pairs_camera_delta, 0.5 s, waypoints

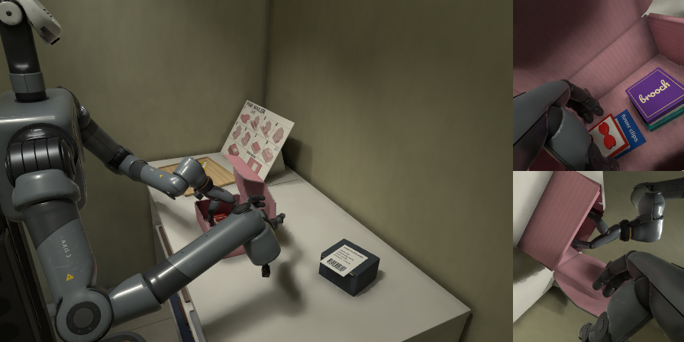R 39 117 979, 59 -18 79, -80 -25 54, 50, tips 17 13 124, 27 80 125, 6 80 124, -16 80 121. L -111 167 1188, -3 91 42, -92 14 -37, 63, tips 17 -7 124, 27 -86 125, 6 -86 125, -16 -86 121. Base. Camera 681, 3 -91 -42

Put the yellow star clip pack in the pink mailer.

R: grip=-1 thumb thumb_x=+0 thumb_y=+0 thumb_z=+0 index index_x=+0 index_y=+0 index_z=+0 middle middle_x=+0 middle_y=+0 middle_z=+0 ring ring_x=+0 ring_y=+0 ring_z=+0 | L: position x=-10 y=-60 z=-25 thumb thumb_x=+0 thumb_y=+0 thumb_z=+0 index index_x=+0 index_y=+0 index_z=+0 middle middle_x=+0 middle_y=+0 middle_z=+0 ring ring_x=+0 ring_y=-1 ring_z=+1 | base forward=+0 left=+0 turn_left=+0.0
